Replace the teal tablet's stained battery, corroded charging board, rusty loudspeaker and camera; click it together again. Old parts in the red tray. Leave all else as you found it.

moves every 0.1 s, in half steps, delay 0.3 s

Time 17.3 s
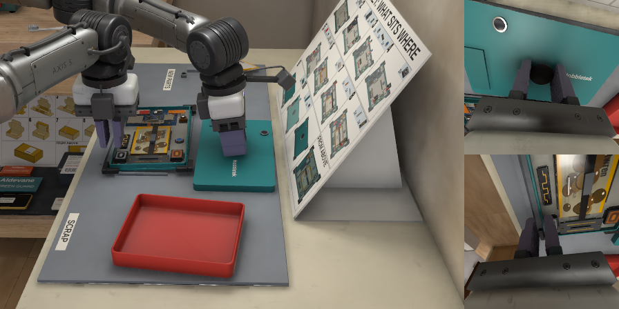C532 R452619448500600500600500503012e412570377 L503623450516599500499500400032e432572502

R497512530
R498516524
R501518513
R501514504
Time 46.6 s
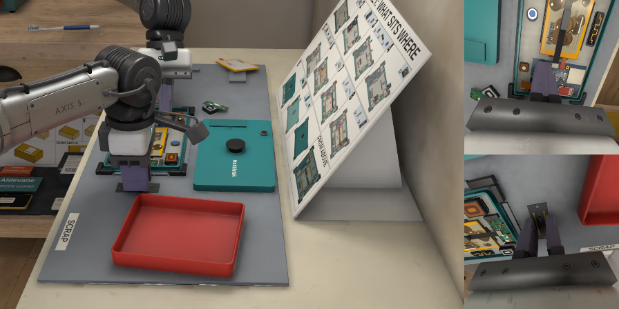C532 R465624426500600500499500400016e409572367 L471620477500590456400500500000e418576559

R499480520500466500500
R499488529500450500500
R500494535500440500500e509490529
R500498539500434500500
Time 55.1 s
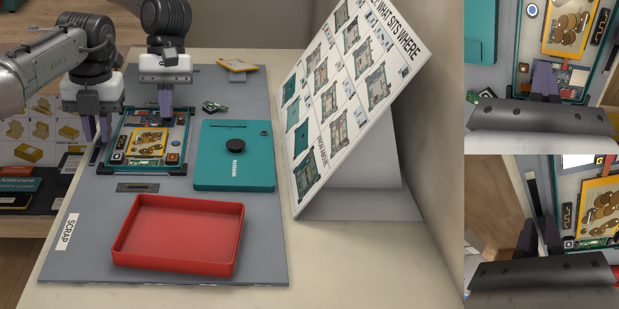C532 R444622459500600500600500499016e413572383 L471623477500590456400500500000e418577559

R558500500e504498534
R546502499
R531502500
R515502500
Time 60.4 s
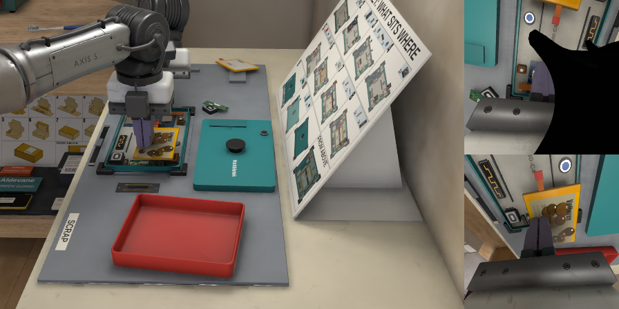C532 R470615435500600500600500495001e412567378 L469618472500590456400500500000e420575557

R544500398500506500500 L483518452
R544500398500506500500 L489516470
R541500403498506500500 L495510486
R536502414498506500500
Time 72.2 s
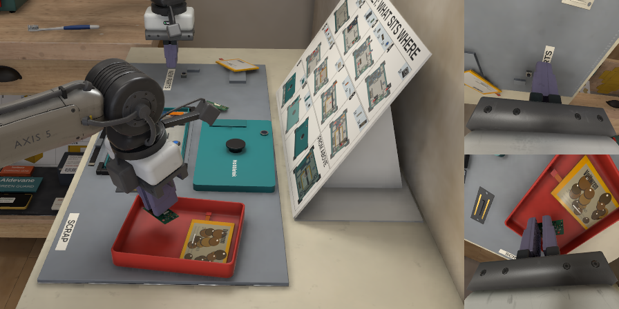C532 R478616401517597516570500429008e402571349 L470614519500600500400500500000e409565573

R501516502502498499500
R500526502
R500530500
R500530500
R500524502
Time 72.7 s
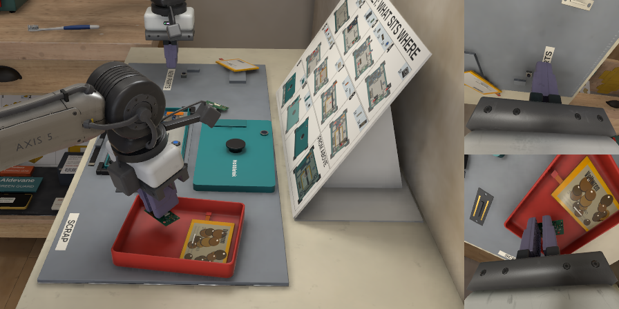C532 R478619402517597517571500430008e401573349 L471614518500600500400500500000e409565573

R500516500
R500510500
hold
hold
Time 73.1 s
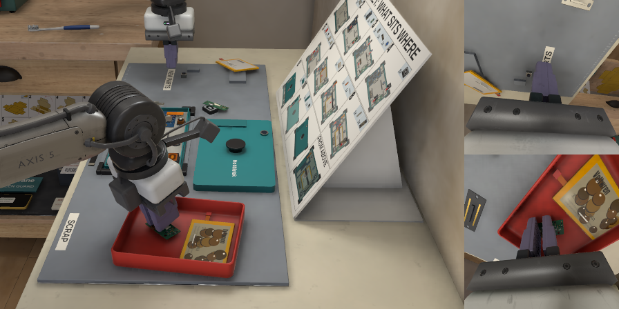C532 R478624402517597517571500430008e401576350 L470614518500600500400500500000e409565573

R500502500500500500510 L514502512498494500516e502496499
Re504494501 L531504526496486501500e504496499
R500500500 L549504541494478500500
L562504550491472502500
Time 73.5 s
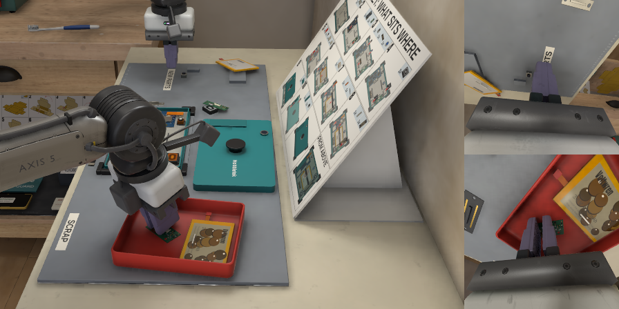C532 R478624402517597517571500430008e401576350 L471614519500600500400500500000e409565573

L572506559489466501500
L579508563489464501500
R500496500 L578508561491464502500
R500492500 L569508554491468502500
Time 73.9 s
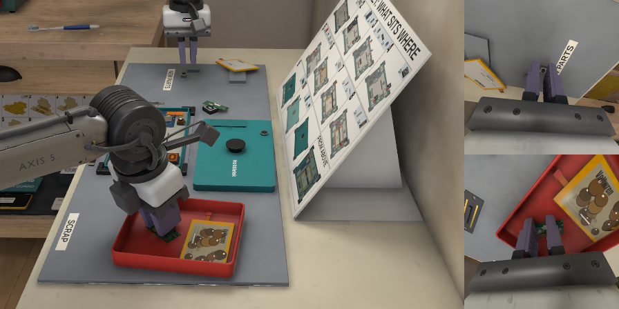C532 R478624402517597517571500430018e401575349 L482615528499600494402498483016e412566570

R500486500 L555506543493474502500
R500482500 L539504533495482503500
R501478502500502500500 L521502516498490500500
R500476508500504500500
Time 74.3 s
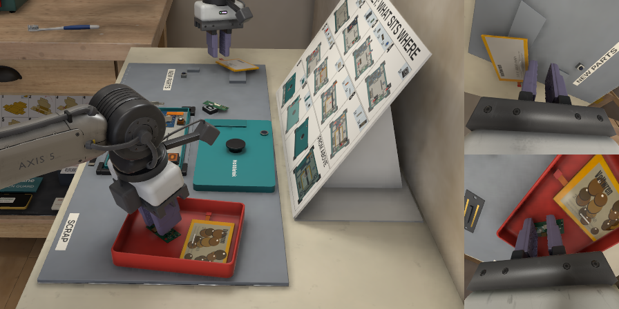C532 R478623402517597517571500430018e401575349 L497617540499599487409494459016e418568561

R500476523498514500500
R502480540498524500500 L500500502500500500500
R503486563499538498500
R503492579501548494500
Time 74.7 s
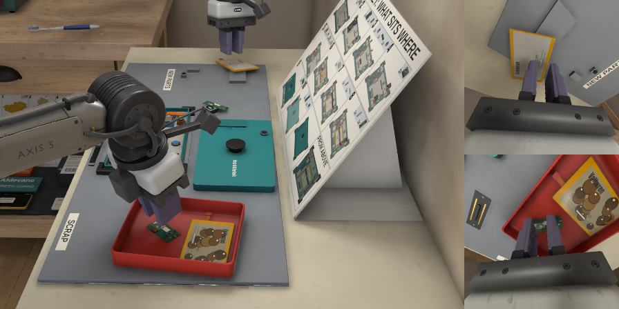C532 R478618403518597517569500428018e402572350 L501617543500599485412493453016e420569558

R504496590502554492500
R504498592502556492500e528490569
R504500592504554491500e527490573
R505502588504548491500
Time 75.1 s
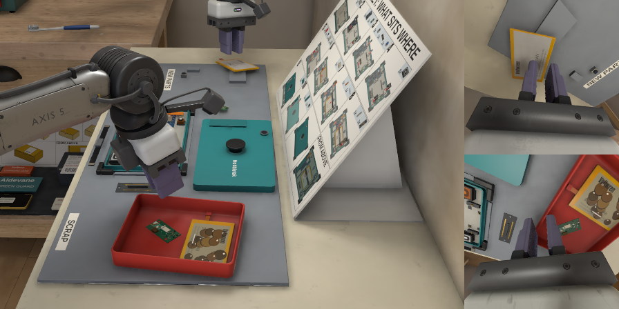C532 R479616417524596510545498411018e407571360 L501617543500599485412493453016e420569558

R501508577504538493500
R501512562503526495500
R501514544503514497500
R501512527
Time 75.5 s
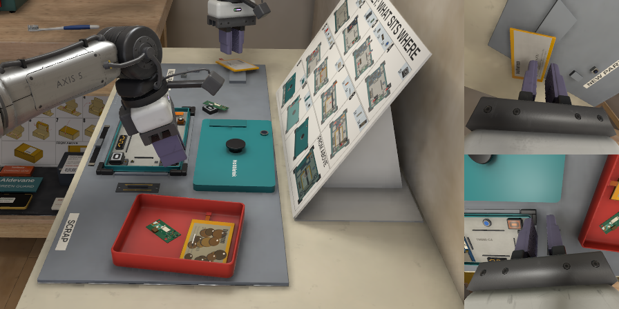C532 R480616436533595502509499400018e411570375 L501617543500599485412493453016e420568558

R500506515
hold
hold
hold
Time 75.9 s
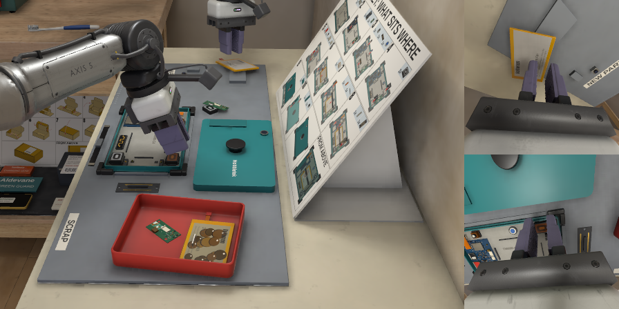C532 R480619444534594500500500400018e412572381 L501617543500599485412493453016e420568558

hold
R500500500500502500515 L500510502498500501500
L498520501498502501500
L498528501496502501500
R500502500 L498528501496502501500
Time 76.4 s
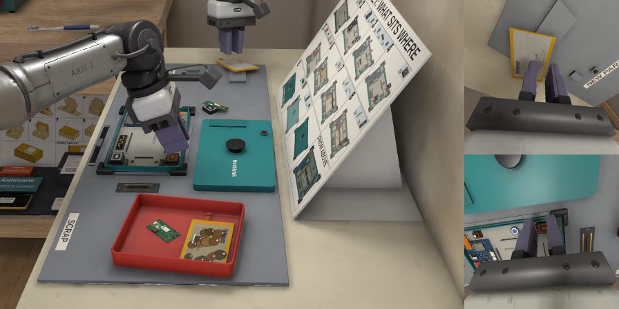C532 R480619445534594500499500400018e412572381 L501618544499599484412492454016e420569557

R500508498500498500500 L498522501
R500514498 L500512500
R500518498 L500506500
R500518500
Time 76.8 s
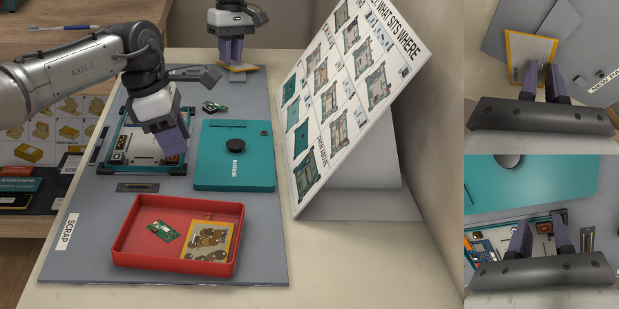C532 R480619445534594500499500400033e412572381 L501623544498598482411490455016e420572557

R500514500498500500500
R500508500
hold
hold
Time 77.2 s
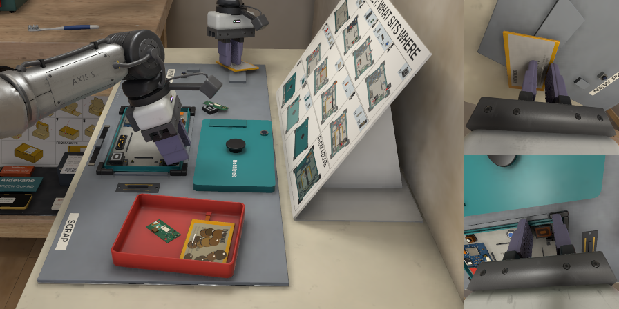C532 R480623444534594500500500400033e412574382 L501624544499598482411491455016e420572557

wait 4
R502498500
hold
hold
hold
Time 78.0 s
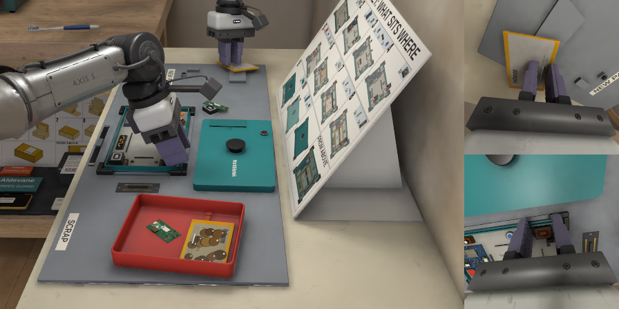C532 R480623444535594499500499400033e412574382 L501624544498598482411491455016e420572557

R500502500500500500467 L500500500500500500484
hold
hold
hold
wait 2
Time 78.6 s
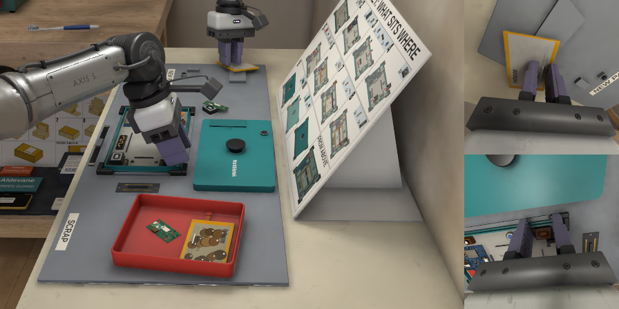C532 R480623444535594499500499400029e412574382 L501624544499598482411491455016e420572557

hold
hold
hold
hold
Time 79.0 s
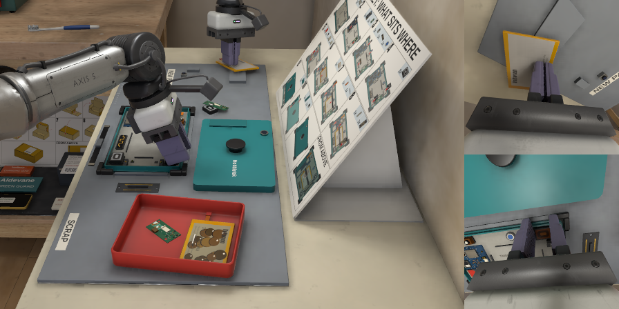C532 R480623444535594499500499400024e412574382 L501624544499598482411491455001e420572557

R500496500 L500496500
R500492500 L500492500
R500486500 L500484500
R500482500 L500480500
R499478496 L499476496e497484505
R498476491e500480490 L495472488500502500500e498480508
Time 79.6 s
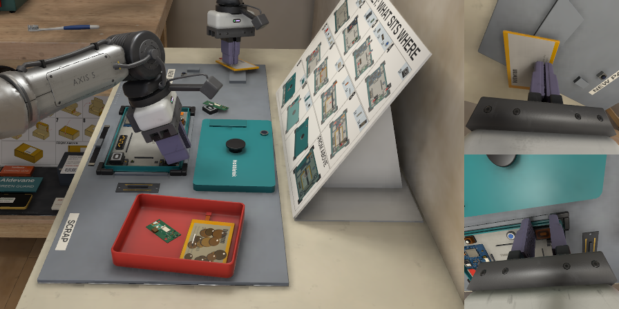C532 R480622444535594499500499400024e412574382 L501623544498598482411490455001e420572557

R498474475500502500500 L486474472502504500500
R495476455500504500500 L479480453502506499500
R491486430500506500500 L468490432503510497500
R487494410500506502500 L461496418505514497500
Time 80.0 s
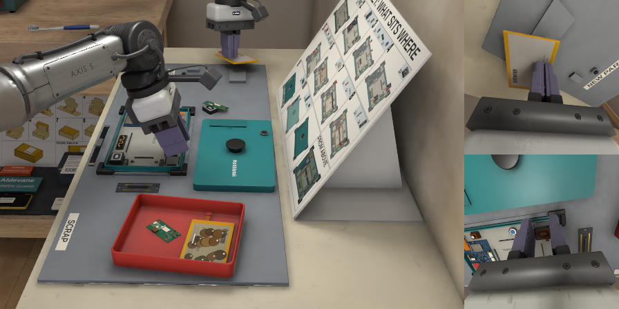C532 R480616442535594499499499400024e412570379 L499617541498599483411491456001e419568559

R486498400500508502500e477496418 L457500409504516499500e495494505
R487498396500508500500e470494414 L455502406504516499500e498494500
R487500394500508500500e465496417 L455502406505518497500e506496493
R487500394500508500500e462498420 L456504404507518498500e511500482
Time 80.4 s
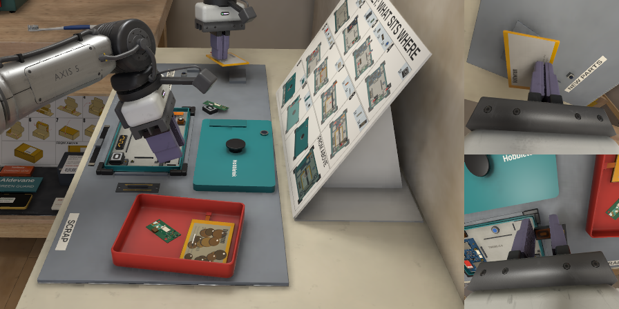C532 R478614427534594498495499400024e408569364 L493615527499599486407494463001e417567563

R488502400500506500500e462500431 L456504404507516498500e516498479
R489500411500506500500 L456504404504516499500e517500471
R491500430500506500500 L455502406504518499500e521500464
R494502451 L456504404506518500500e523498458
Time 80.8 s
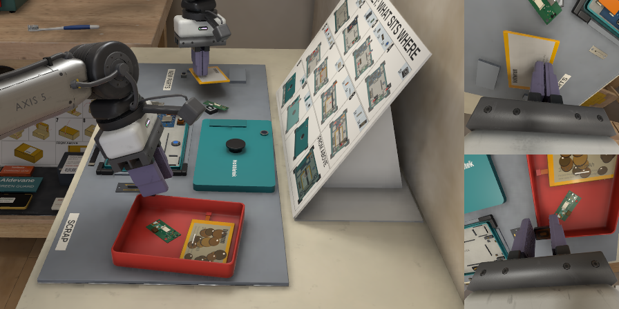C532 R475614405535594496490500401024e400569347 L483616507499600491403497475001e419567560

R496502474500502500500 L456502404507518498500e524494454
L455504406506516500500e526496447
L457504409504516499500
R502498500 L460506412504514499500
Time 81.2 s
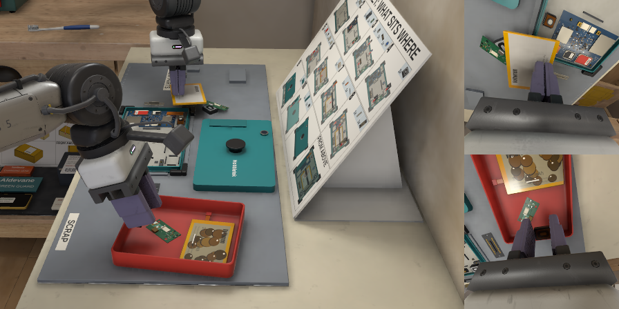C532 R473615391535594495487500401024e396569340 L473617486500600495401499487001e423566551

L464510423504512501500
L468512436502508500500
L478514455500504500500
L486512472500502500500
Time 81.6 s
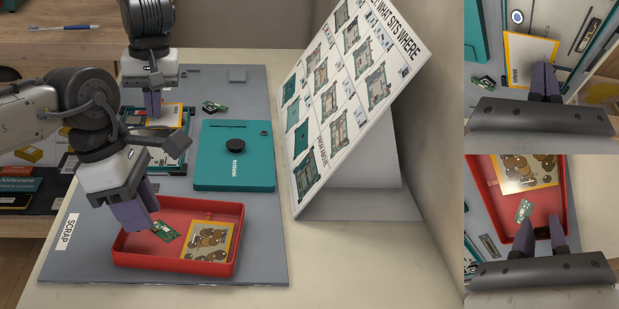C532 R473614391535594495486500401024e396569340 L464618467500600499400500498001e428567539

L493506488
hold
L500500500
hold
